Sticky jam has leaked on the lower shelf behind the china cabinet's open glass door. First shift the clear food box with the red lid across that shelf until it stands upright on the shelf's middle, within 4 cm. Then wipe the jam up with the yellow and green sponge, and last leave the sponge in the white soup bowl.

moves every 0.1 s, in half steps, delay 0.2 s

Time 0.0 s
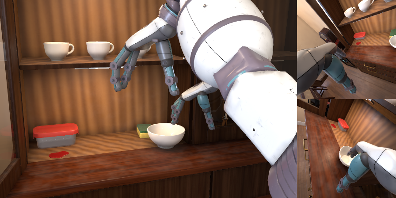C514 R538591528500600500410500544119t521486652i530630654m506630655e636621506 L496540438500600500590500456119t521513652i530370654m506370654e551543333

hold
Lt509495502i500496498m500499500
Lt546468501i502482492m500489498
Lt571431484i504471484m500472494
Lt561402459i506465476m500458485
Lt512396443i506469473m501457476
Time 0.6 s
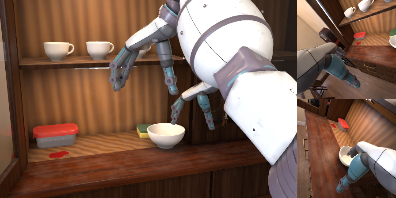C514 R538591528500600500410500544119t521486652i530630654m506630655e636621506 L496540438500600500590500456115t553495655i531358648m506362654e551543333

Lt478425455i504480481m501471479
Lm500486487
Lt487489494m500495495
Lt493496499i500499498
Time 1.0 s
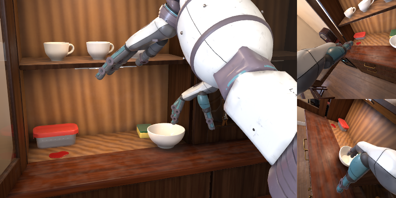C514 R538591528500600500410500544119t521486652i530630654m506630655e636621506 L496540438500600500590500456041t583380596i537324622m506313629e551543333

R503508489499504507500e524512498 L487514519
R509522472497510520500e561530498 L466534546t497499500
R516534459496514530500e591544499 L450552567498502501500t501501500
R517536456495514532500e602544502 L447554573t500499499
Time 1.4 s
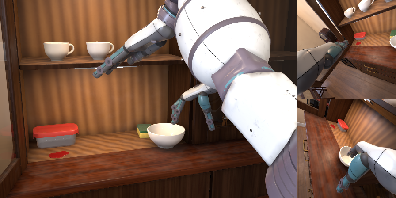C514 R539592527497600500411497546119t521486652i530630654m506630655e637622506 L494541441500600500590500456036t573373593i538323619m506310626e551544334

R516534454495514532500e605536503 L447552573
R516534452495516532500e606530505 L448552571500500504500
R516536452494516533500e607526506 L448554571500502504500
R516538452494514533500e603522508 L448556571
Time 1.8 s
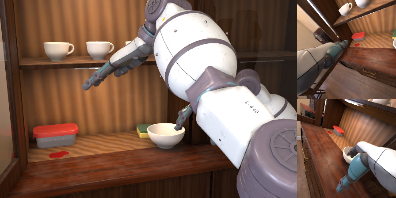C514 R541599518474597499420479556119t521486652i530630654m506630654e657630506 L483553456500600499589499455036t573372592i538323619m506310626e545550348

R515538453495514532500e600516506 L446554572
R516538452495514532500e594510504 L444554573500502504500
R524538452496510530500e590504521 L445554574499502507500
R536542454498506524500e587498548 L448558575499504507500
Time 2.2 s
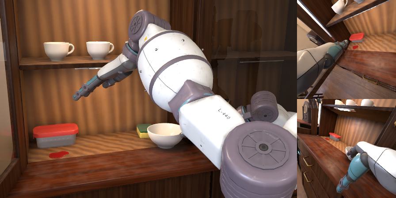C514 R543606508453588501433464565119t521486652i530630654m506630654e677634507 L473564470500600498589499454035t573372592i538323619m506310626e540556362

R550544458499500519500e588494554 L450558579499504510500
R562544463501492511500e594492541 L450556579498506513500
R561540470502488503500 L450560579498506513500
R548528480501490502500 L448556575498506513500
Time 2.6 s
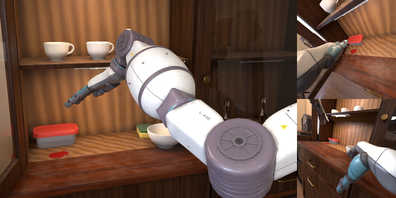C514 R550614499439580502442454567119t521486652i530630654m506630654e695634514 L462575486495600497588503452035t573372592i538323619m506310626e537559377

R528518489500494500500 L446554576499506510500
R513510495500496500500 L445558577499504507500
L443558578501504506500
R500502500 L442558576499504507500
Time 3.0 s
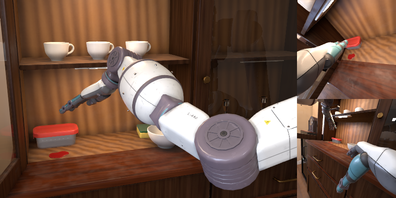C514 R559619495438579500438452563119t521486652i530630654m506630654e709633517 L451587502489599495585506448035t573372592i538323619m506310626e536562393

L444554575499502507500
L445556574499502507500e504484597
L450550570502502508500
L457540559501502506500
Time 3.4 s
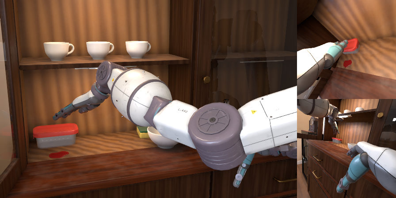C514 R559619495438579499438452562119t521486652i530630654m506630654e710633518 L439599517487599494584508446035t573372592i538323619m506310626e536562413

L473528538501502506500
L487512514
L496502500
hold
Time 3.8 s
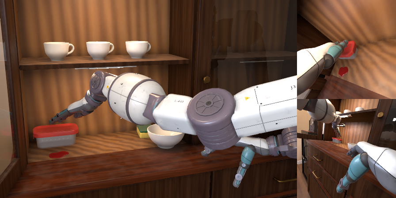C514 R559619495438579499438452562119t521486652i530630654m506630654e710633518 L432607528484599494583510445035t573372592i538323619m506310626e538557430

hold
L498510501
L497526504
L497538504
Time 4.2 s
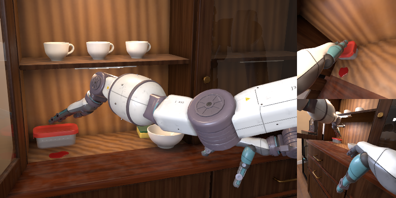C514 R559619495438579499438452562119t521486652i530630654m506630654e710633518 L431607528483598494583511445035t573372592i538323619m506310626e538558430

L497540504
L512528505
L535514505m500499498
L553510505m501499499
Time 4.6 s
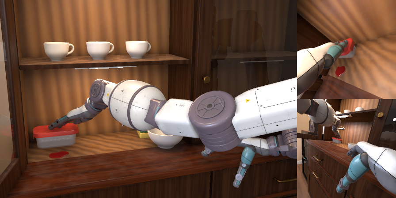C514 R559619495438579499438452562119t521486652i530630654m506630654e710633518 L431613529483598495583511445036t573372592i537322619m506309625e539559433

L559506503i501502503m501501501
L559504503m501504504e502522467
L559502508i501503504
L559502506m501504504
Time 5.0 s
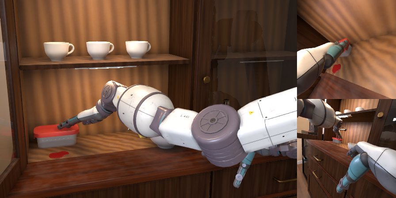C514 R559619495438579499438452562119t521486652i530630654m506630654e710633518 L441614530482598496583513445038t573372592i537321617m506307622e540566426

L561506507i502502502m501503503
L560506505m501503504
L559506506m501504504
L559506506i501503503m501504504
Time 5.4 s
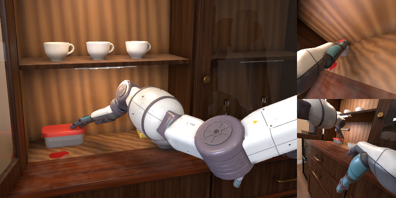C514 R559619495438579499438452562119t521486652i530630654m506630654e710633518 L453614531481598496583513445036t573372592i537322619m506310624e542571419

L559504506
L560506505m501504505e503510489
L560506505m501504505
L559506506m501504506
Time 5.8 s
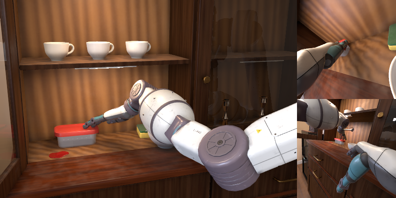C514 R559619495438579499438452562119t521486652i530630654m506630654e710633518 L465614532481598496583514445035t573372592i538323619m506311625e544576415

L557506507m501503504
L541492504
L522470502m500502503
L508448491m500502503
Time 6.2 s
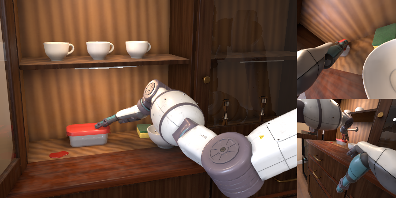C514 R559619495438579499438452562119t521486652i530630654m506630654e710633518 L476614533481598496583514445035t573372592i537323620m507310626e545579413

L510436476i500499499m499499499
L516434454i499498498m499499498e482476460
L522428437m499500499e482476444
L523430434m500500499e485478442
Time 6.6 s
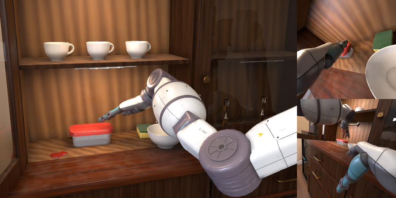C514 R559619495438579499438452562119t521486652i530630654m506630654e710633518 L479603530483598495583512445033t573372592i538324621m507313629e543576411

L519440444m500496494
L513462463
L505482484
hold
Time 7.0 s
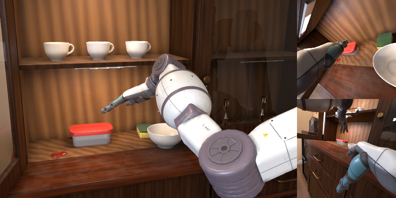C514 R559619495438579499438452562119t521486652i530630654m506630654e710633518 L483590518482598495583512445033t573372592i538323619m506315632e541572399

Lm500501500
Lm500496495
hold
L500502500
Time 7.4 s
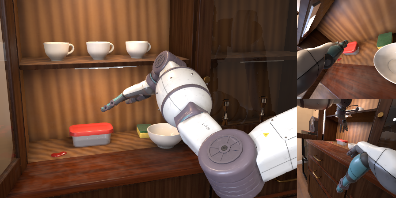C514 R559619495438579499438452562119t521486652i530630654m506630654e710633518 L484589517483598495583511445032t573372592i538323619m506317633e540572398

R500500500 L484514509
L463532523m500501500
L443548537
L433554544m500496494
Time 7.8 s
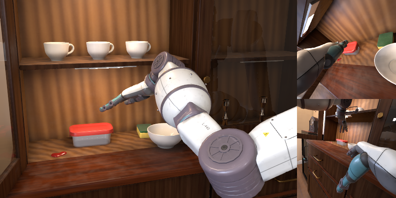C514 R559619495438579499438452562119t521486652i530630654m506630654e710633518 L482591518483598495583511445033t573372592i538323619m506314630e540572398

L431556544
L434554542e502494552
L450548533
L468540520m500501500
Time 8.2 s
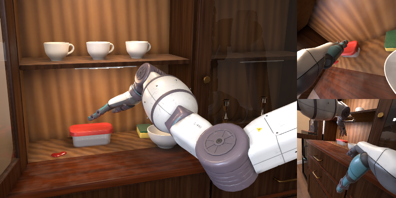C514 R559619495438579499438452562119t521486652i530630654m506630654e710633518 L468602527484599494583510445033t573372592i538323619m506315631e541572409

L486542508m500496495
L495540503
L498538501
L500536500m500496494
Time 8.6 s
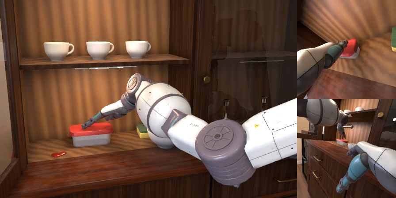C514 R559619495438579499438452562119t521486652i530630654m506630654e710633518 L462611531484599494583510445033t573372592i538323619m506316632e542572416

L514532501m501498496
L531524503m502499498
L542518506
L548514508i501503503m503504504
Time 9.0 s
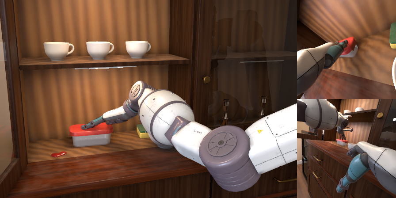C514 R559619495438579499438452562119t521486652i530630654m506630654e710633518 L464615531481598496582514445037t573372592i537321617m504309624e544576415

L548512508i501503504m504505504e502504499
L545512507i501504505
L532512505m504504502
Li501505505m504502500
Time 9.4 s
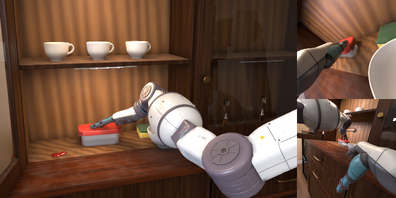C514 R559619495438579499438452562119t521486652i530630654m506630654e710633518 L472615532480598497583515446038t573372592i537320617m505308623e545579412

Li502505506m504506504
Li502506507
Lm502503503
L503498501i502507508m502503504
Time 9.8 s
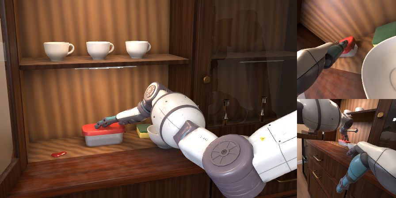C514 R559619495438579499438452562119t521486652i530630654m506630654e710633518 L475615533480598497583515446037t573372592i537320616m507310621e546580412

L503478501m501503505
L503460498i501507508
L504450495m499503506
L511444482i499498498m498502503
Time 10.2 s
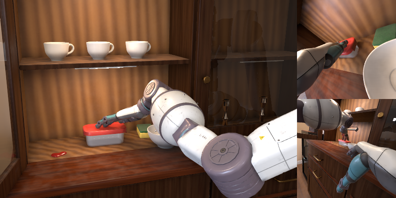C514 R559619495438579499438452562119t521486652i530630654m506630654e710633518 L476613533482598496583513445033t573372592i539325623m509312625e545579412

L519442464i499496495m498499500
L525440447i499496495m499496497e486482451
L529436442m499497497
L527444446m500499499
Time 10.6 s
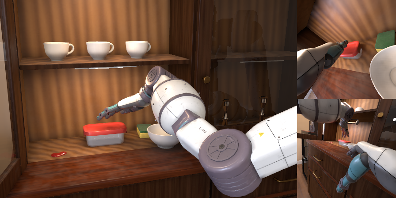C514 R559619495438579499438452562119t521486652i530630654m506630654e710633518 L478601528483598495583512445033t573372592i538325621m507313628e543576409

L522454458
L513472474
L506488490
hold
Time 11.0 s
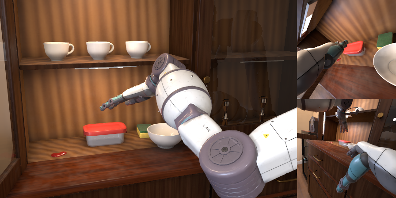C514 R559619495438579499438452562119t521486652i530630654m506630654e710633518 L483590518483598495583512445035t573372592i538323620m506310626e541573399

hold
hold
Lt506504502i499503504m500501501
L499500498t523525516i497512513m500511510
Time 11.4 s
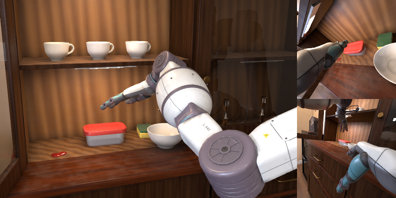C514 R559619495438579499438452562119t521486652i530630654m506630654e710633518 L484589517483598495583511445035t573372592i538323620m507310626e541572398

Lt524560538i495529525m499525519
Lt495593554i494540527m499548524
Lt442607546i496529518m499539517
Lt427583522m500525508
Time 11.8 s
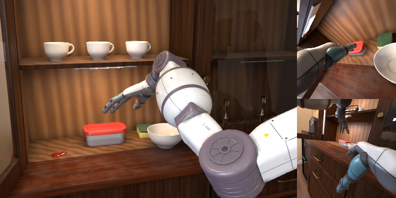C514 R559619495438579499438452562119t521486652i530630654m506630654e710633518 L484589517483598495583511445055t598412619i534344640m506330642e541572398

Lt452545503i499508503m500514502
Lt484520496
Lt491507497
Lt492503499
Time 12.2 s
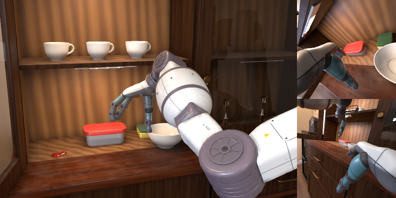C514 R559619495438579499438452562119t521486652i530630654m506630654e710633518 L484589517483598495583511445119t529509653i530369653m506367654e541572398

hold
hold
hold
L502506529510496497500t500497501i500508501m500504500
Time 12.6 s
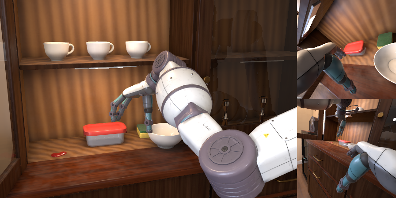C514 R559619495438579499438452562119t521486652i530630654m506630654e710633518 L484589517483598495583511445119t521514652i530370653m506370654e541572398

L506510559517490493500t500494501i500510501m500508500
L508514580525486491500t500491501i500508501m500510500
R499500503 L507512586527484491500t500490500i500507500m500506500e516524557
L507514578529484491500t500495500m500506500
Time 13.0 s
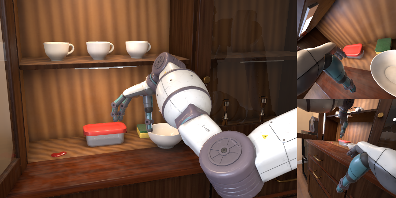C514 R559619495438579499438452562119t521486652i530630654m506630654e710633518 L484590525487599502586512450111t521509653i530379654m506376654e542574402

L507510570529484491500t500495500i500503500m500505500
L508510562529484491500t500493501i500505501
L509512561529484491500t500498500i500500501
L508512560529484491500i500499500
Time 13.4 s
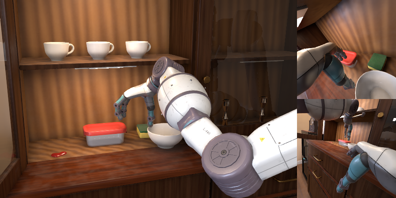C514 R559619495438579499438452562119t521486652i530630654m506630654e710633518 L486592541493598521592514463096t521500653i530385654m506384654e546579414

L508510560529484491500
L508512560529484491500e528528537
L511514560528484489500e530524541
L514528557520482482500
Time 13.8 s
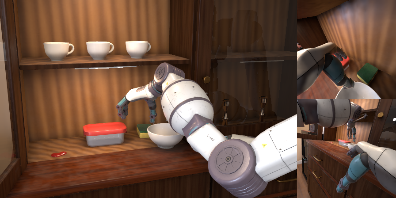C514 R559619495438579499438452562119t521486652i530630654m506630654e710633518 L488594555498592540596513476094t521499653i530385655m506385654e552586423

L516538553511482478500
L515544542502486478500
L512536530499490482500
L508518514499494489500
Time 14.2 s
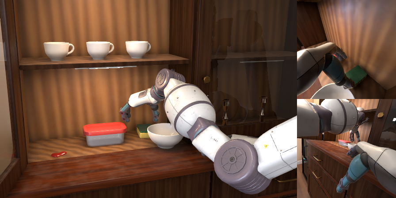C514 R559619495438579499438452562119t521486652i530630654m506630654e710633518 L491600567504586550599501489094t521499653i530385655m506385654e558590433

hold
hold
hold
hold
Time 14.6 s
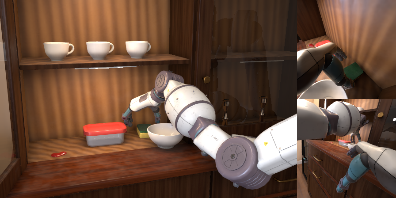C514 R559619495438579499438452562119t521486652i530630654m506630654e710633518 L493604570508586550600495493094t521499653i530385655m506385654e560590439

L498502501
R503502501 L500508504
R508506502 L502520512
R514510504 L505532518499500503500
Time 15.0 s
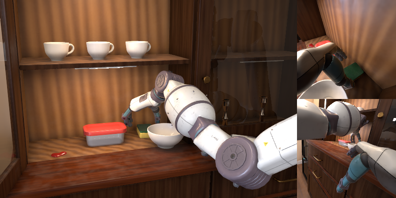C514 R559619495438579499438452562119t521486652i530630654m506630654e710633518 L493604570508586550600495493094t521499653i530385655m506385654e560590439

R515510506 L507534521
R515510506e518496511 L506534519500500504500
R514510504e516496512 L505532520
R511508503 L503528514
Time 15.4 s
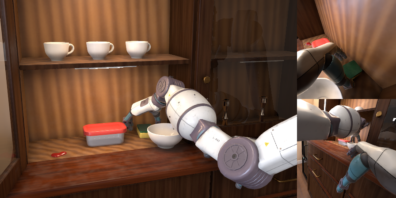C514 R562621496438579499438452562119t521486652i530630654m506630654e713632518 L494610573507587549600496493094t521499653i530385655m506385654e562591441

L502512508
hold
hold
hold
